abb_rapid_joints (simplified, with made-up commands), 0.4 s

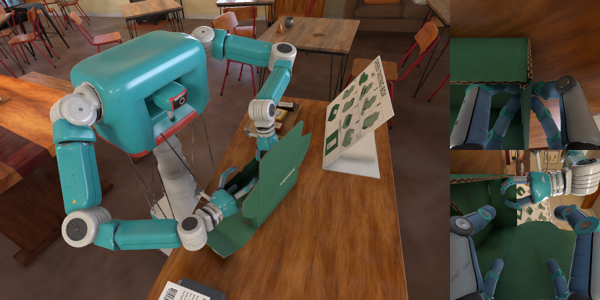R joints 32 37 -35 89 130 -51 -39, 468 -78 116, 6 100 -6, 70 0 72, 93, tips 0 -54 124, 54 0 123, 0 53 124, -53 0 123. L joints 74 40 -78 105 65 -78 33, 460 113 45, 23 -3 -97, -63 76 -17, 14, tips 0 13 117, 15 0 117, 0 -14 119, -15 0 116. Torso joints 407. Base. Camera 768 -484 719, -49 56 -67, 79 60 -8
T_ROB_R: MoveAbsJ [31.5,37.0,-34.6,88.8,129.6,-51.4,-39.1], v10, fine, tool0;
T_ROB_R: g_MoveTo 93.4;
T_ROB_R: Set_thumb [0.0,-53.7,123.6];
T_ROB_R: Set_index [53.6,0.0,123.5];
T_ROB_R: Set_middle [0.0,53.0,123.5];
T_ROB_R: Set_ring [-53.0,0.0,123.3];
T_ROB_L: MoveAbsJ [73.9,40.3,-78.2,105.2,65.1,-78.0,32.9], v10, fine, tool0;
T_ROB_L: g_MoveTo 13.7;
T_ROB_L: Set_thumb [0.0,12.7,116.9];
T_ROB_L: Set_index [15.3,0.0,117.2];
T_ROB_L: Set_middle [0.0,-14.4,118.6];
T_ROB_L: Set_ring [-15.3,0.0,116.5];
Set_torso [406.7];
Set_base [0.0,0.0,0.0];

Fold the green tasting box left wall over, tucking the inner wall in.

T_ROB_R: MoveAbsJ [31.5,37.2,-34.4,89.3,129.8,-51.4,-38.0], v30, fine, tool0;
T_ROB_R: g_MoveTo 83.9;
T_ROB_R: Set_thumb [0.0,-46.0,123.3];
T_ROB_R: Set_index [45.6,0.0,123.5];
T_ROB_R: Set_middle [0.0,46.0,123.5];
T_ROB_R: Set_ring [-47.0,0.0,123.3];
T_ROB_L: MoveAbsJ [73.1,40.2,-79.0,105.1,65.1,-77.8,32.9], v30, fine, tool0;
T_ROB_L: g_MoveTo 0.0;
T_ROB_L: Set_thumb [0.0,-1.3,109.9];
T_ROB_L: Set_index [-1.7,0.0,107.2];
T_ROB_L: Set_middle [0.0,10.5,101.6];
T_ROB_L: Set_ring [-3.3,0.0,110.5];
Set_torso [405.6];
